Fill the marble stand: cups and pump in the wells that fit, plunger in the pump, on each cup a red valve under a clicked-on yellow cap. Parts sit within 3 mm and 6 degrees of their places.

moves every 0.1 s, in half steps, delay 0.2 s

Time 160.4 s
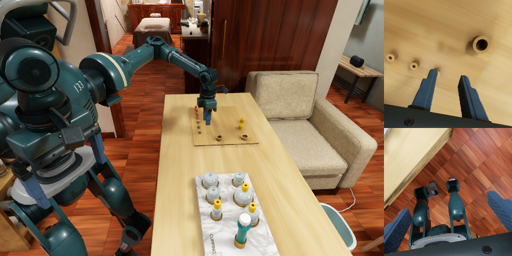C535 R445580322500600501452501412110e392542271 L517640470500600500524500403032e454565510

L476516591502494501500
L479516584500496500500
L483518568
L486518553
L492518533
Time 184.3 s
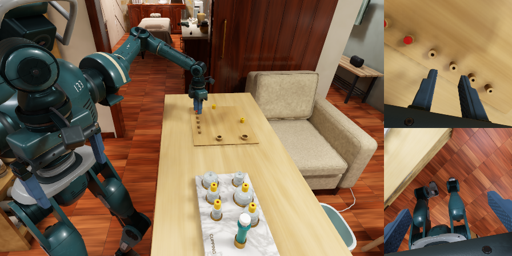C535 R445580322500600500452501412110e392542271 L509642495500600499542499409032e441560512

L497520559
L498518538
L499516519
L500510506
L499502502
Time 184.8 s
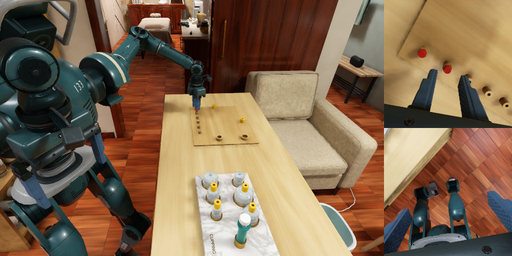C535 R445580322500600500452501412110e392542271 L507647512500600500543500410032e440560513

hold
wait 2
L504508500
L507516498
L507516498
L503512499
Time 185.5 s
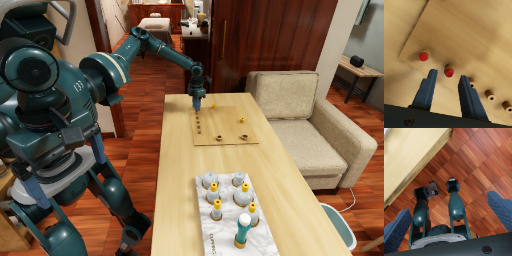C535 R445580322500600500452501412110e392542271 L508649512500600500543500410032e440560513

L500510500
hold
L500504500
L500502500500500500476
hold
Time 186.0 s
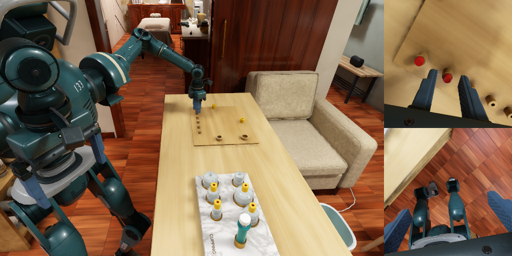C535 R445580322500600500452501412110e392542271 L509652512500600500543500410032e442562513

hold
hold
hold
hold
L500496500500500500497
L500474500500500500497
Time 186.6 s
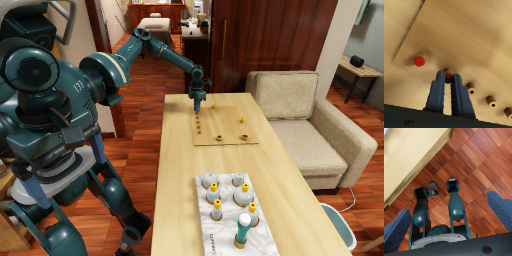C535 R445580322500600500452501412110e392542271 L508652512500600500543500410010e442562513

L500452496500500500497
L501452475
L503462448500500500497
L506472423500502500497
L506478406500504500497
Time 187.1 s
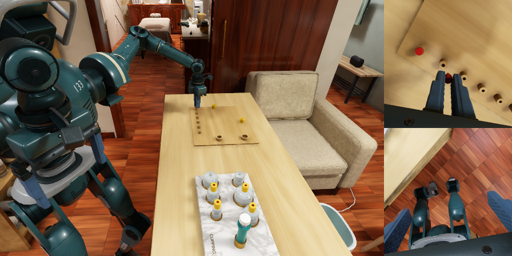C535 R445580322500600500452501412110e392542271 L509642506500600500543500410010e440559513

L507482398500506500497e522512498
L508484396500506500497e529520498
L508486396498506499497
L508486396498504499497
L506486395499504502497
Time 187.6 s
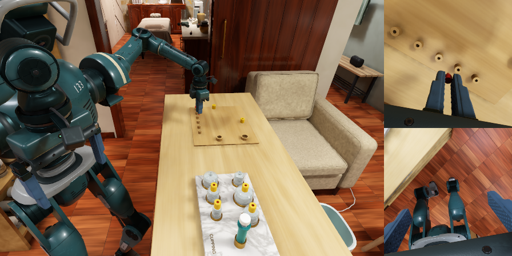C535 R445580322500600500452501412110e392542271 L511637479501600500538500408010e446562512

L508488396500506500497
L508488396500506500497
L508486396500506500497
L508484396498506499497
L508484396498504499497
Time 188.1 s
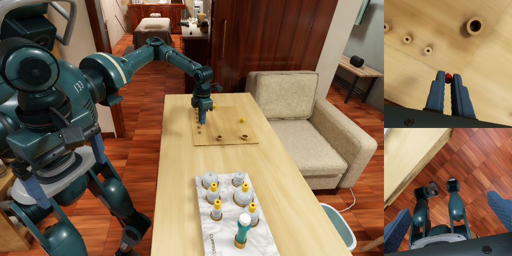C535 R445580322500600500452501412110e392542271 L512633450500600501534501406010e463573506

L508486396500504500497
L508488396500506500497
L508488396500506500497e572542425
L506488395500506500497e569532415
L506494395501506498497e562526410
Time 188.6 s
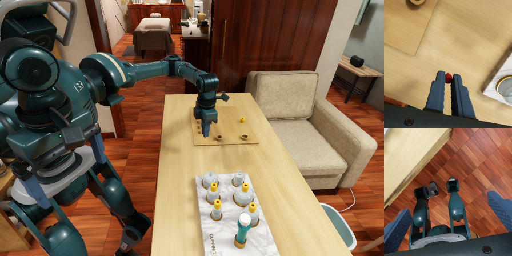C535 R445580322500600500452501412110e392542271 L514630425500600500530500405010e480585494

L508498396501504498497
L507502402498504499497
L506508412498502499497
L504514427498502499497
L504516444500500500497
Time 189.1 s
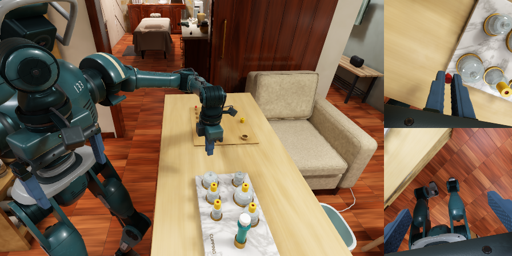C535 R445580322500600500452501412110e392542271 L516629397500600500526500403010e496592469

L503516465500500500497
L501516481499500497497
L500510494498500499497
L500504500500500500497
L500500500
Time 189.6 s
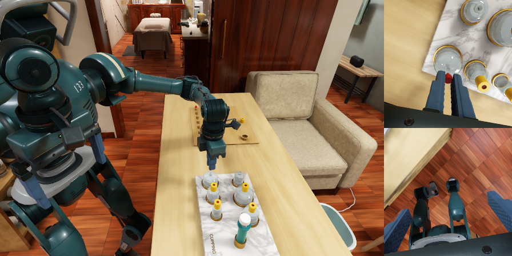C535 R445580322500600500452501412110e392542271 L516634386500600500526500403010e500595456

L500500500500500500497
L500500500500500500497
L499500502500500500497
L500500500500500500497
L500500500500500500497
L500500500500500500497
L502504501500500500497
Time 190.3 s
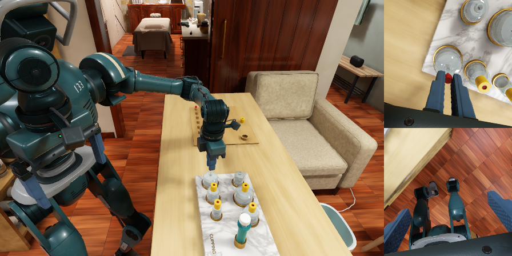C535 R445580322500600500452501412110e392542271 L517634386500600500526500403010e500595456

L502510501500500500497
L502514501500500500497
L500514500500500500497
L500512500500500500497
L500512500500500500497
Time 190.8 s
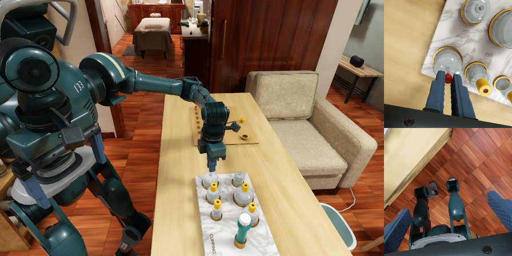C535 R445580322500600500452501412110e392542271 L517636386500600500526500403010e499596457

L500508500500500500497
L500504500500500500497
L500500500500500500497
L500500500500500500497
L500500500500500500497
L500500500500500500497
L500500500500500500497
L500506500500500500497
L500512500500500500497
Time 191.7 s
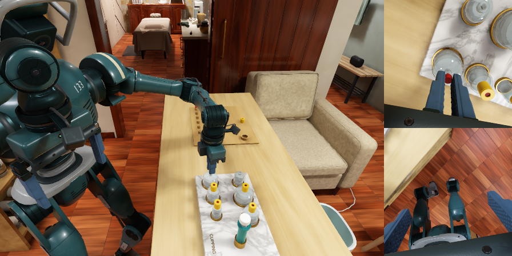C535 R445580322500600500452501412110e392542271 L517638386500600500526500403010e499597457

L500510500500500500497
L500504500500500500514
hold
hold
hold
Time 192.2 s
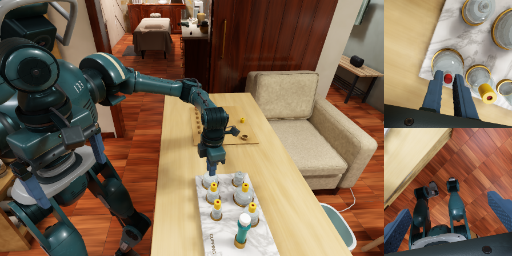C535 R445580322500600500452501412110e392542271 L517640386500600500526500403024e499598457

L500498500
L500490500
L500480504500500500514
L503472527
L507470554500498500500
L510476581500494500500
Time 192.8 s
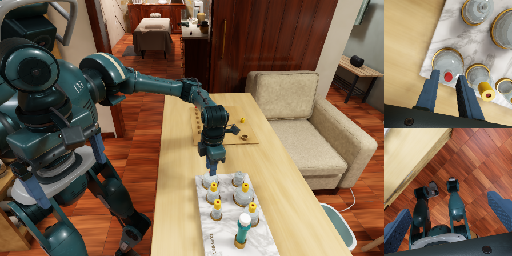C535 R445580322500600500452501412110e392542271 L517638386500600500526500403030e499597457

L512486599500490500500
L513494606499488502500
L513500608499488502500
L511504607500488500500
L513508608502488501500
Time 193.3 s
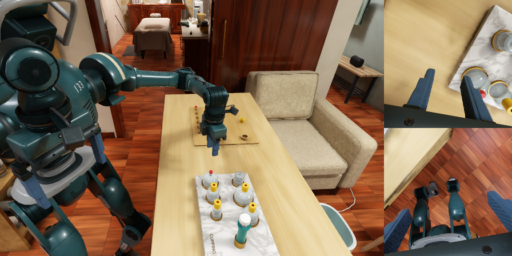C535 R445580322500600501452501412110e392542271 L520632411500600500533500406038e489591481

L513510608502488501500
L513512608500488500500
L513512608500490500500
L513512608499490502500
L513512606500488500500
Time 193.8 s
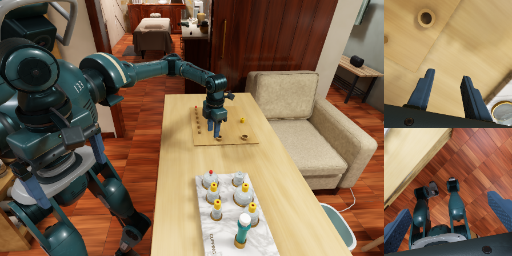C535 R445580322500600501452501412110e392542271 L523634438500600500543500409038e477583497

L513512606500488500500
L511512607502488501500
L513512608502488501500
L513512608500488500500e471486515
L513512608500488500500e477492510
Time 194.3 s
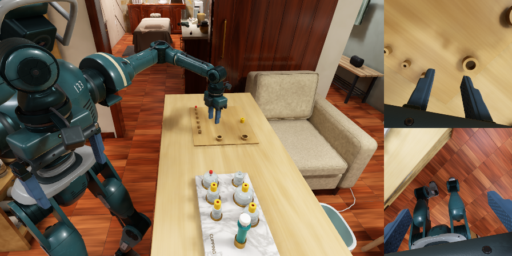C535 R445580322500600501452501412110e392542271 L527638470500600500553500415038e462571507

L513510608500488500500
L513510608502490501500
L513510606502490501500
L511514605502490501500
L512516599500492500500
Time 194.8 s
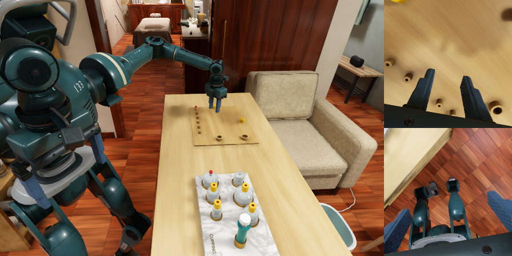C535 R445580322500600501452501412110e392542271 L530640497500600500561500421038e458569509

L512516592501494498500
L509518576503498499500
L508518559
L505518536
L503516520
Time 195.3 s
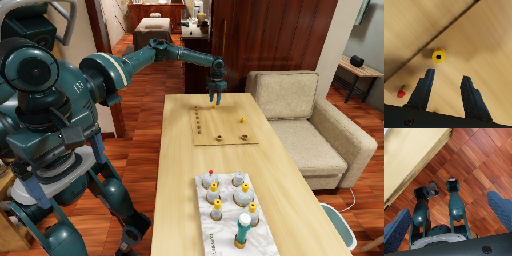C535 R445580322500600500452501412110e392542271 L533645522500600499566499425038e462572507

hold
L499502502
hold
hold
hold
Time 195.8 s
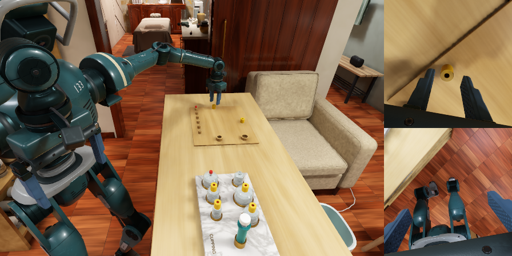C535 R445580322500600500452501412110e392542271 L534648528500600500566500425038e464574506

L498508499
L495516496
L497524497
L498528499
L500526500
L500518500
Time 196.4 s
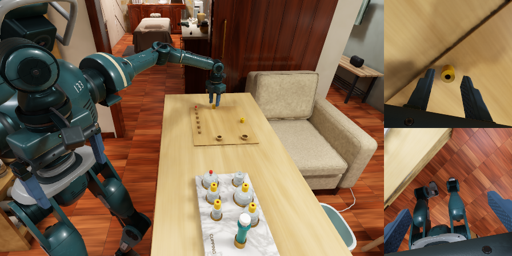C535 R445580322500600500452501412110e392542271 L533651527500600500566500425038e464575506

L501510498
hold
hold
L499500502500500500472
hold
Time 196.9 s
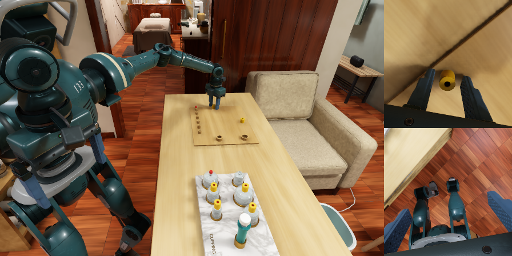C535 R445580322500600500452501412110e392542271 L533655527500600500566500425038e465576505

L500500500
hold
hold
hold
hold
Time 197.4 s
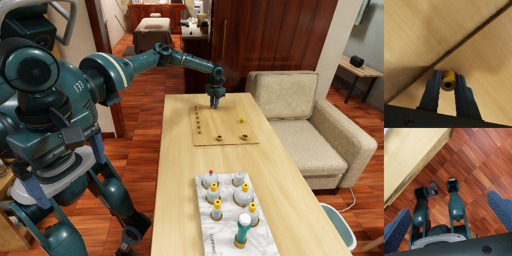C535 R445580322500600500452501412110e392542271 L533655527500600500566500425020e465576505

L500496500
L499488497
L498470484
L495454462
L491452434501504496500
L489458410502508494500
L488466397502510494500
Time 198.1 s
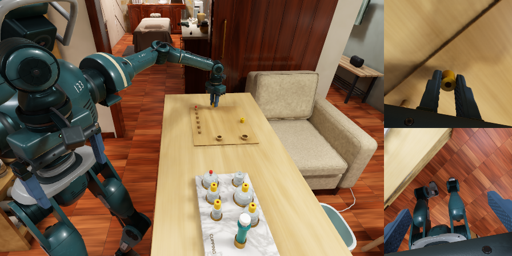C535 R445580322500600500452501412110e392542271 L532648522501600501565500424020e460570508

L487474392503512493500
L487480392503512493500
L487484392503512493500
L486486390503512493500
L487488388501512492500
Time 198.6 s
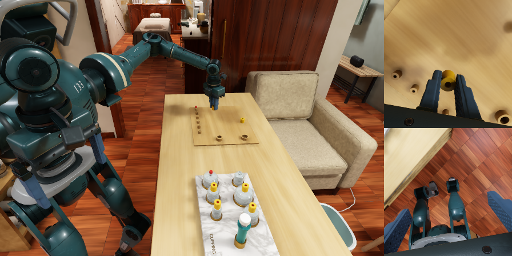C535 R445580322500600500452501412110e392542271 L529640493508600504557499418020e455565509

L488488391503512493500
L487486392503512493500
L488484391503512493500
L488484391503512493500
L488484391503512493500
